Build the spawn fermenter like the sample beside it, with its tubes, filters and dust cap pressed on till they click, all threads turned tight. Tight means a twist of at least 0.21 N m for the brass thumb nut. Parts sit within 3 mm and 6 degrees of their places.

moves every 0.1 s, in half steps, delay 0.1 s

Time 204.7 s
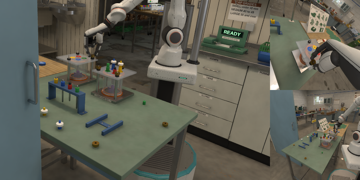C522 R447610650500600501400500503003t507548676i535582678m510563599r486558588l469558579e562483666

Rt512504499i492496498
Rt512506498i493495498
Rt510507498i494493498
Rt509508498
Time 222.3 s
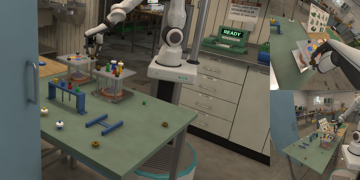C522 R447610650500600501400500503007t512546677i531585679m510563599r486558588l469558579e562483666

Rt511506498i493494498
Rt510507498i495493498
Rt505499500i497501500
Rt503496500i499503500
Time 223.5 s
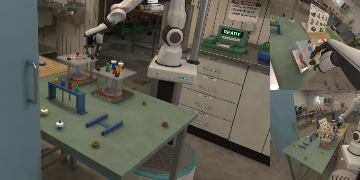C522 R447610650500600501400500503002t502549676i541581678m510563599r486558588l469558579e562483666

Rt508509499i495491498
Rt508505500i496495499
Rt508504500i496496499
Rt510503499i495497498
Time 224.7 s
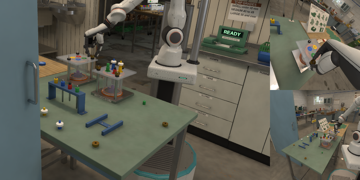C522 R447610650500600501400500503011t520543677i523588679m510563599r486558588l469558579e562483666

Rt500495500i501505500
Rt493498500i507502500
Rt486503500i514497500
Rt482508500i516492500
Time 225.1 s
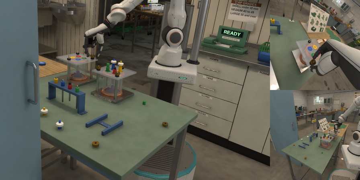C522 R447610650500600501400500503016t514539677i530591679m510563599r486558588l469558579e562483666

Rt487510499i511491499
Rt496510499i503492499
Rt504509499i497491498
Rt508509499i495491498
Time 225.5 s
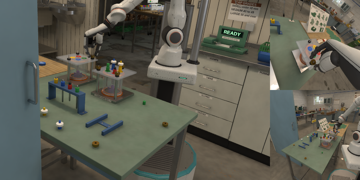C522 R447610650500600501400500503001t502550676i540581678m510563599r486558588l469558579e562483666

Rt508505500i496494499
Rt508504500i496496499
Rt509503500i495496498
Rt510503499i494497498
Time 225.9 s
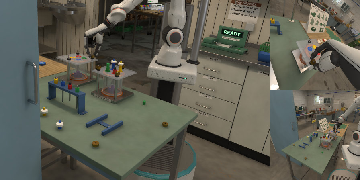C522 R447610650500600501400500503001t506550677i537581679m510563599r486558588l469558579e562483666

Rt511503499i493497498
Rt512504498i493496497
Rt512505498i493495497
Rt511506498i493494498
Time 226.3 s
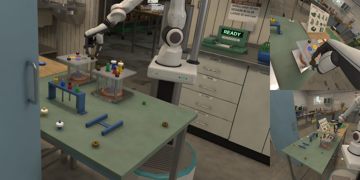C522 R447610650500600501400500503009t514545677i528586678m510563599r486558588l469558579e562483666

Rt510507498i495493498
Rt505499500i497501500
Rt502496500i499504500
Rt501495500i500505500
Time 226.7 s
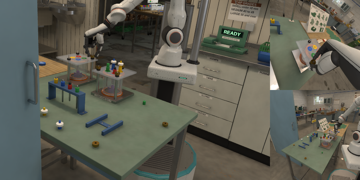C522 R447610650500600501400500503013t521542677i522589679m510563599r486558588l469558579e562483666

Rt496497500i505503500
Rt488501500i511499500
Rt483507500i516494500
Rt484509500i514491500
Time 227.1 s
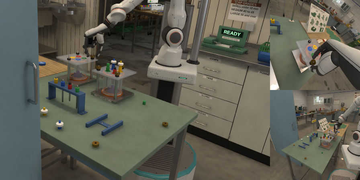C522 R447610650500600501400500503016t513540677i531591679m510563599r486558588l469558579e562483666

Rt492509499i507491499
Rt501509499i499491498
Rt507510499i495491498
Rt509506500i495494499
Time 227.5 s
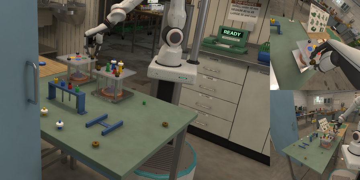C522 R447610650500600501400500503000t503551676i540579677m510563599r486558588l469558579e562483666

hold
Rt508503500i496496499
Rt509503499i495497498
Rt510503499i493497498
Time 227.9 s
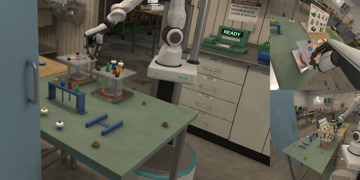C522 R447610650500600501400500503002t507549677i536581679m510563599r486558588l469558579e562483666

Rt512504498i493497497
Rt512505498i492496497
Rt512506498i493494498
Rt511507498i495493498
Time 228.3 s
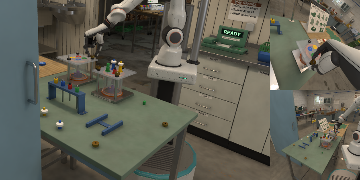C522 R447610650500600501400500503010t516544676i526587678m510563599r486558588l469558579e562483666

Rt506499500i496501500
Rt503497500i498503500
Rt502495500i499505500
Rt498496500i502503500
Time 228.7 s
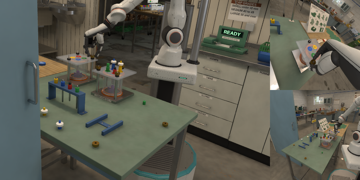C522 R447610650500600501400500503015t521540677i522590679m510563599r486558588l469558579e562483666

R500500500t491499500i509501500
Rt484505500i515496500
Rt483509500i516492500
Rt489510500i510491500
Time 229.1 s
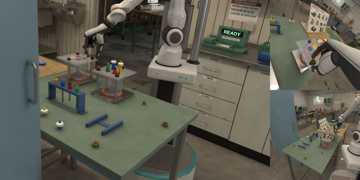C522 R447611650500600501400500503011t505543677i538588679m510563599r486558588l469558579e562483666

Rt498509500i502491499
Rt505510499i496491498
Rt508509499i494491498
Rt508505500i496495499
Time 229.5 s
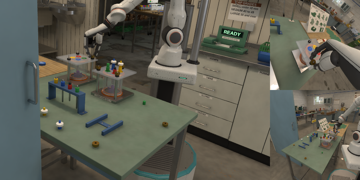C522 R447611650500600501400500503000t504552677i539579678m510563599r486558588l469558579e562483666

Rt508503500i496496499
Rt509503499i495497498
Rt510503499i494497498
Rt511503498i493497497
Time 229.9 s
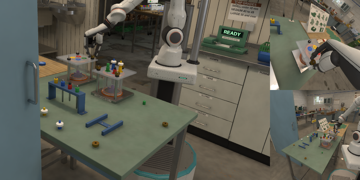C522 R447611650500600501400500503004t508548677i534582679m510563599r486558588l469558579e562483666

Rt512504498i493496497
Rt513506498i493495497
Rt512507498i494494498
Ri496493498
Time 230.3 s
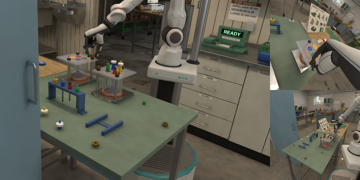C522 R447611650500600501400500503010t517543677i525587678m510563599r486558588l469558579e562483666

Rt504499500i497502500
Rt502496500i499504500
Rt501495500i501505500
Rt495498500i506503500
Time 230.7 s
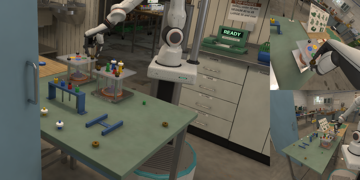C522 R447611650500600501400500503015t521540677i522590678m510563599r486558588l469558579e562483666

Rt487502500i512498500
Rt483508500i516493500
Rt485509500i513491500
Rt494509499i505491499
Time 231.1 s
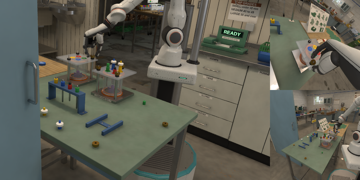C522 R447610650500600501400500503008t503545677i540586679m510563599r486558588l469558579e562483666

Rt503509499i498491498
Rt508510499i495491498
Rt508505500i495494499
Rt508504500i496496499
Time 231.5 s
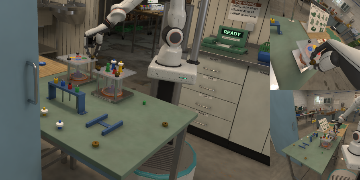C522 R447610650500600501400500503000t504551676i538579678m510563599r486558588l469558579e562483666

Rt508503500i495496499
Rt510503499i495497498
Rt511503499i494497498
Rt512504498i493497497
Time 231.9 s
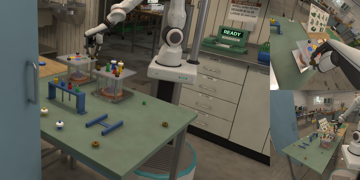C522 R447610650500600501400500503005t509547677i534583678m510563599r486558588l469558579e562483666

Rt512505498i492496497
Rt512506498i493494498
Rt511508498i495493498
Rt506499500i497501500
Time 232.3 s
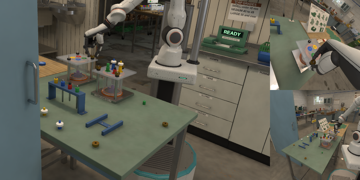C522 R447611650500600501400500503011t519543677i524587678m510563599r486558588l469558579e562483666

Rt503497500i499503500
Rt501495500i499505500
R501500499t497497500i503503500
Rt490500500i510500500
